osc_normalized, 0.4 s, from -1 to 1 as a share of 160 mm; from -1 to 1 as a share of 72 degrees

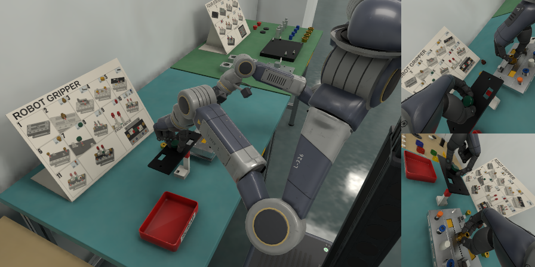R 472 -1 98, 7 3 -100, 73 68 7, 7, tips 15 35 124, 24 56 125, 6 58 125, -10 43 56, -22 42 51. L 474 195 151, 0 0 -100, -92 39 0, 17, tips 15 -30 124, 24 -62 125, 6 -62 125, -10 -43 56, -22 -42 51. Base. Camera 125 748 701, 35 -71 -62, -90 -44 1

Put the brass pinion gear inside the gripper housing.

[0.005, -0.002, -0.058, 0.000, 0.000, 0.000, 1.00, 0.000, 0.000, 0.000, 0.000, 0.000, 0.000, 0.000, 0.000, 0.000, 0.000, 0.000, 0.000, 0.000, 0.000, 0.000, 0.000, 0.000, 0.000, 0.000, 0.000, 0.000, 0.94, 0.000, 0.000, 0.000, 0.000, 0.000, 0.000, 0.000, 0.000, 0.000, 0.000, 0.000, 0.000, 0.000, 0.000, 0.000, 0.000, 0.000, 0.000]
